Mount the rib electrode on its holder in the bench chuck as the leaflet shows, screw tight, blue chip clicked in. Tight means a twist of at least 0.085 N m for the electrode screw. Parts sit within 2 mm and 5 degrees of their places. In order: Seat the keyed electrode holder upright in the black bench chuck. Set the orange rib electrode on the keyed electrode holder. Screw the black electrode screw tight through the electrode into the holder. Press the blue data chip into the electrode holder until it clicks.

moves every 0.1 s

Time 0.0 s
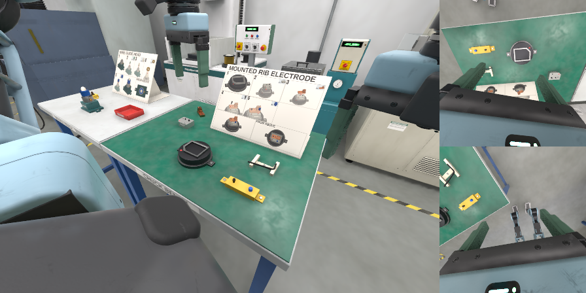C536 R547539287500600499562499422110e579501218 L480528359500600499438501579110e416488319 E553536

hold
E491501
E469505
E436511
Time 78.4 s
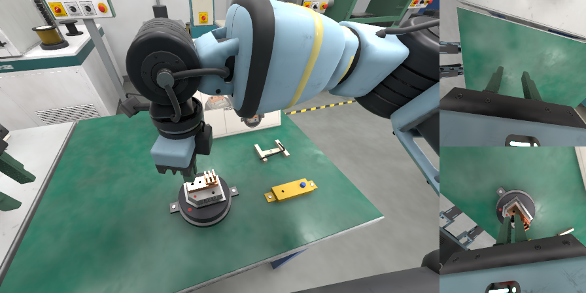C546 R484573298500600500511500599009e561522307 L417564283500600500471500596040e363525230 E492546

R500504500
hold
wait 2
R500501501
R500503501
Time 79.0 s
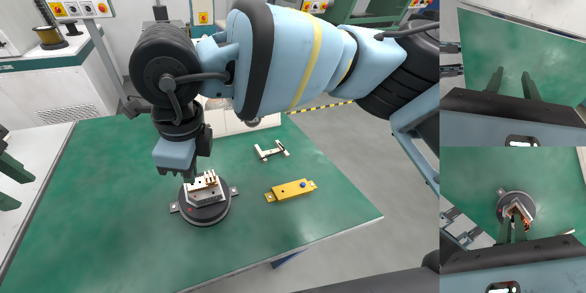C546 R484573298500600500512500599009e561523307 L417564283500600500471500596040e363525230 E492546

R499505501500500499500
R499505501
R499505501
R500505501
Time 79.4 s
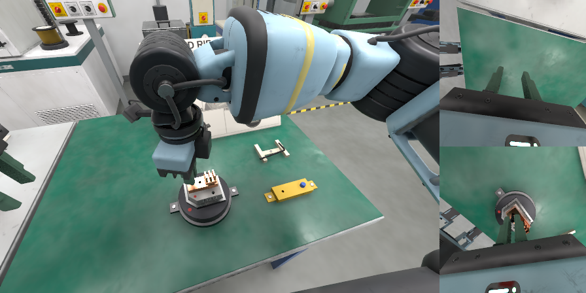C546 R484576298500600500512500599009e561524308 L417564283500600500471500596040e363525230 E492546

R500506501
R500506501
R500505500
R500505500
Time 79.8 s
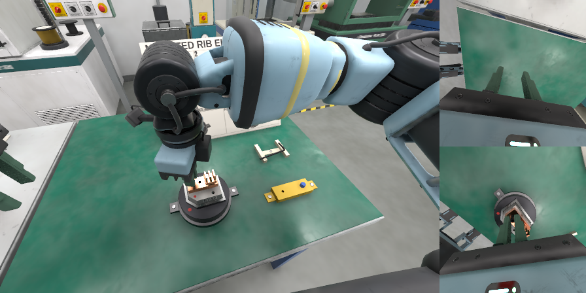C546 R484578299500600500512500599009e561526308 L417564283500600500471500596040e363525230 E492546

R500505500
R500505500
R500505500
R500506500
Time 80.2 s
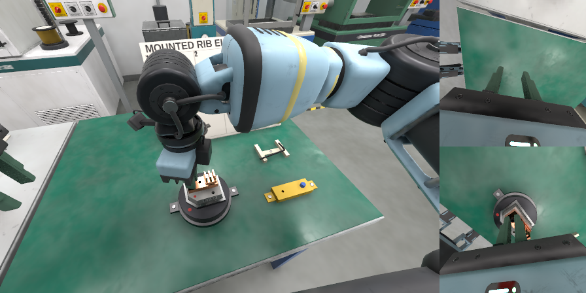C546 R484580299500600500512500599009e561527308 L417564283500600500471500596040e363525230 E492546

hold
R500500500
hold
hold
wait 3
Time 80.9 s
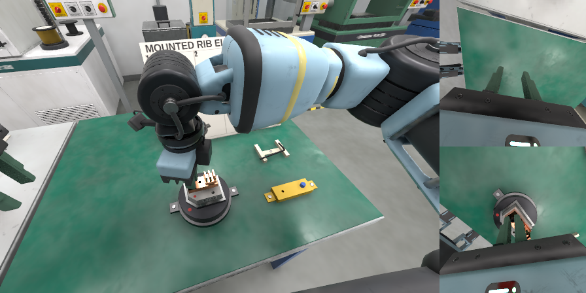C546 R484580299500600500512500599009e561527308 L417564283500600500471500596040e363525230 E492546

R500500500500524500500
R500500500500549500500
R500500500500558500500e501490498
R500500500500559500500
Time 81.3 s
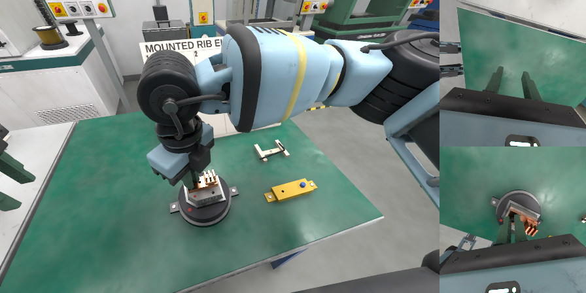C546 R484580299501600500563500578009e561525308 L417564283500600500471500596040e363525230 E492546

R500500500500559500500
R500500500500559500500e501491498
R500500500500558501500
R499500500500559501500e500489497
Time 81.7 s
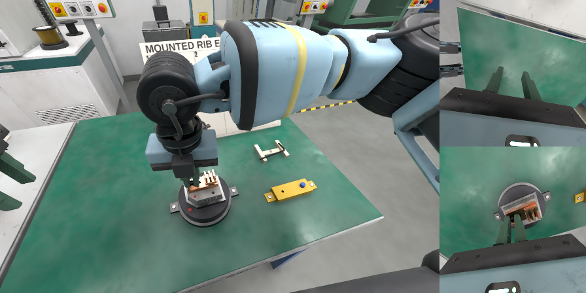C546 R484580299501600500600499502009e561521307 L417564283500600500471500596040e363525230 E492546

R500500500500559500500
R500500500500559500500e499487496
R500500500500559501500
R500500500500559501500
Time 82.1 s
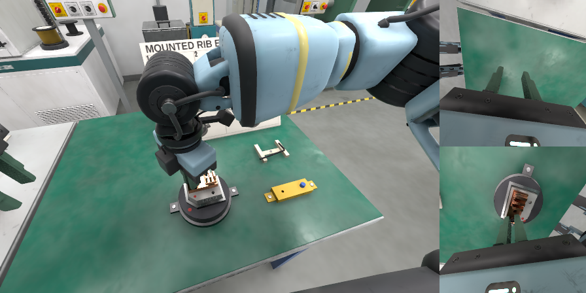C546 R484580299500600500565500424009e561516305 L417564283500600500471500596040e363525230 E492546

R500500500500559500500e497487495
R499500499500559500500
R499500499500559500500e497483493
R500500499499559500500
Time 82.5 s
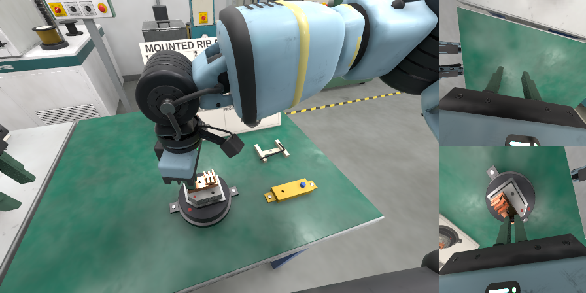C546 R484580299500600500484500401009e560510303 L417564283500600500471500596040e363525230 E492546

R500500499499559500500
R499500499500559500500
R499500499500559500500e494483491
R499500499500559500500
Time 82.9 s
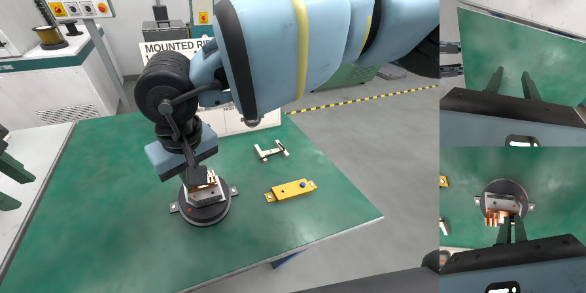C546 R484580299500600500414500449009e558504300 L417564283500600500471500596040e363525230 E492546

R499500499500559500500
R499500498499559501500e493482488
R499500498499559501500
R499500498500559500500
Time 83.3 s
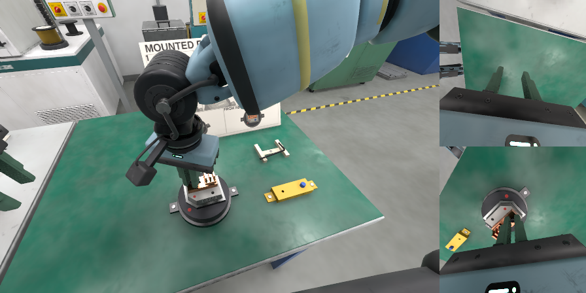C546 R484580299500600500406500533009e556496295 L417563283500600500471500596040e363525230 E492546

R499500498499559500500
R498500498499555500500
R498500498499535500500
hold
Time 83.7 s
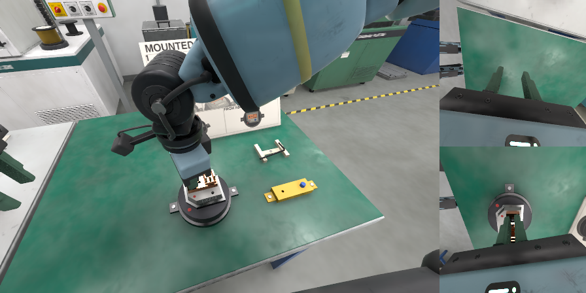C546 R484580299500600500452500588009e552489290 L417563283500600500471500596040e363525230 E492546

hold
hold
R500500500500500500500
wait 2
R499500500500499500500
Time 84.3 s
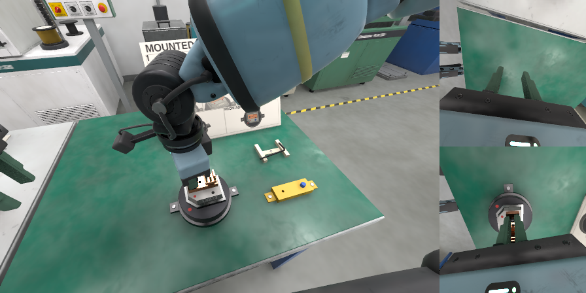C546 R484580299500600500454500589009e552489289 L417563283500600500471500596040e363525230 E492546

R500500500500500500500
hold
hold
hold
R500500500500500500510
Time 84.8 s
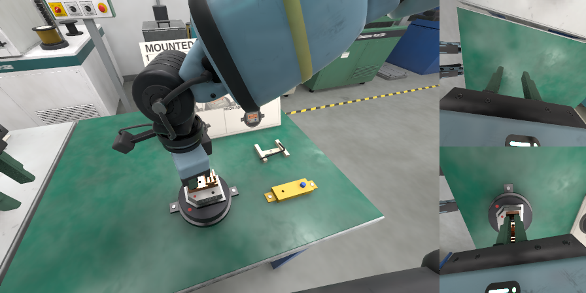C546 R484580299500600500454500589010e552489290 L417563283500600500471500596040e363525230 E492546

R500500500500500500506
hold
hold
R500500500500494500500e504506505
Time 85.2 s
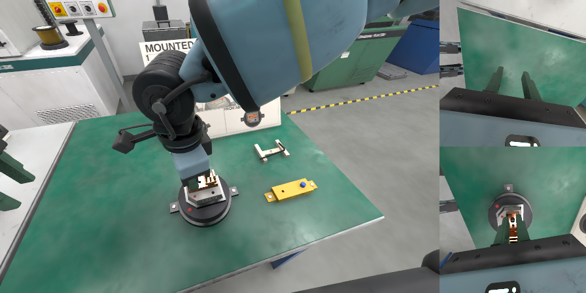C546 R484580299500600500454500589015e552489290 L417563283500600500471500596040e363525230 E492546

R499500499500474500500e514525521
R499500499500454500500
R500500501500445500500
R500500500500443500500
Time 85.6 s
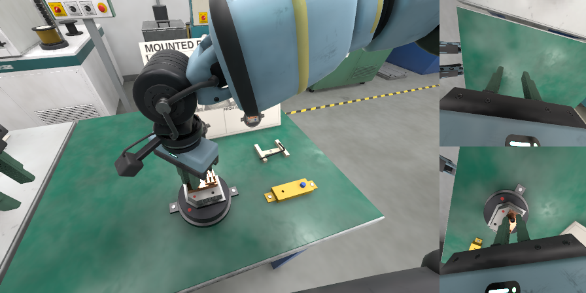C546 R484580299500600499409501540015e557499297 L417563283500600500471500596040e363525230 E492546

R499500499500444500500
R500500500500443500500
R500500500500443500500
R500500500500443500500
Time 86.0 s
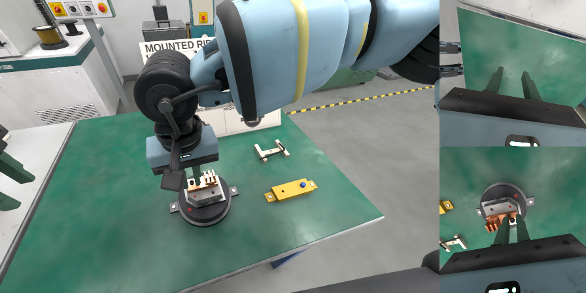C546 R484580298501600499409500458015e559507302 L417563283500600500471500596040e363525230 E492546

R500500500500443501500
R500500500500444501500e503512505
R500501500500443500500
R500501500501443500500
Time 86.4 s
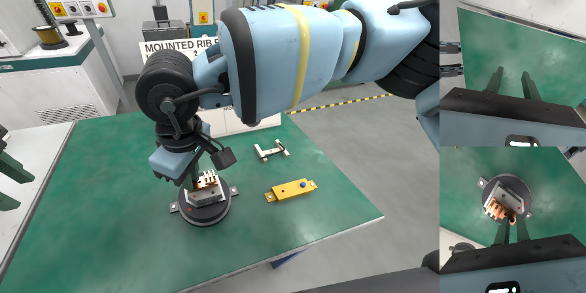C546 R484580298500600499470499404015e560513304 L417563283500600500471500596040e363525230 E492546

R500500500500443500500
R500500500500443500500e502511504
R500500500500444500500
R500500500501443500500
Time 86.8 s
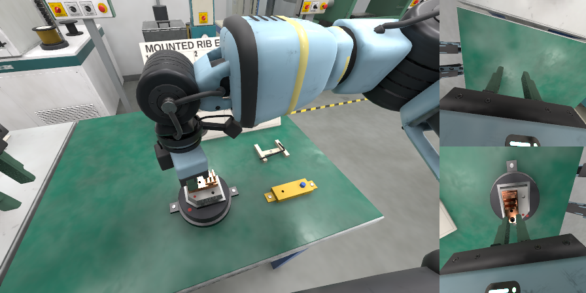C546 R484580298500600499552499414015e561518306 L417563283500600500471500596040e363525230 E492546

R500501500500443500500e500511503
R500500500500443500500
R500500500500443500500
R500500500500443500500e501508502
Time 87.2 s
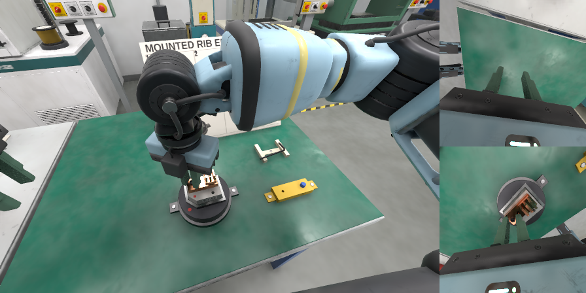C546 R484580298500600499598500482015e561523307 L417563283500600500471500596040e363525230 E492546

R500500500500443500500
R500500500500444500500
R500500500500443500500
R500500501501443500500e500505501
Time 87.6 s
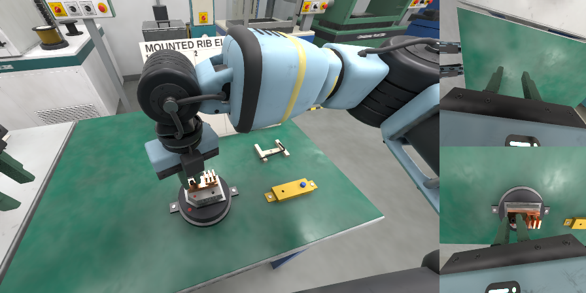C546 R484580298500600499579500561015e561527308 L417563283500600500471500596040e363525230 E492546

R500500500501443500500
R500500500500448500485
R500501500500469500500
hold
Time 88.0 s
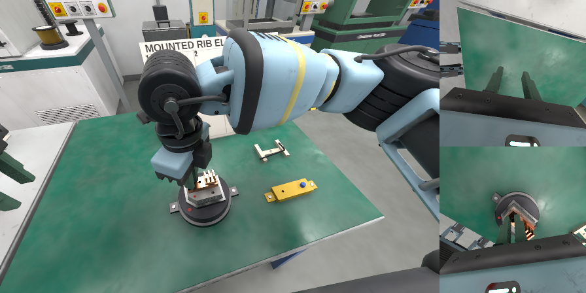C546 R484580299500600500531500595009e561529309 L417563283500600500471500596040e363525230 E492546

hold
R500500500500506500500
R500500500500527500500
R500500500500548500500e501493499
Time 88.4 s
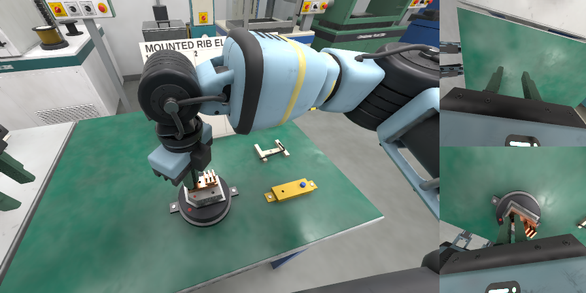C546 R484580299500600500555500584009e561529309 L417564283500600500471500596040e363525230 E492546

R500500499499557500500
R500500499499560500500e500490498
R500500499499560500500
R500500499500560500500
